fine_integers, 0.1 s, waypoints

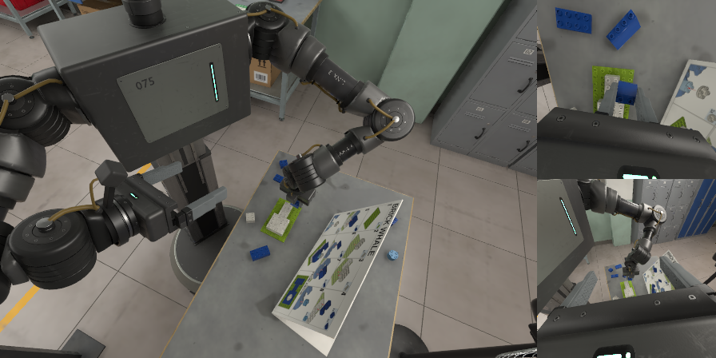R 338 -80 1328, -19 93 -31, 94 26 22, 110. L 303 244 883, -5 15 -99, 95 31 0, 31. Base. Camera 620 -146 1715, -45 36 -82, 60 80 3
33810,-8005,132821,-11014,-17213,-10645,11000,30267,24403,88325,-17684,-24367,-1454,3058,0,0,0

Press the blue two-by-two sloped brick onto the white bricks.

33772,-7984,132843,-11008,-17215,-10661,11000,28919,20155,85548,-16124,-25378,-1219,12,-2,0,6
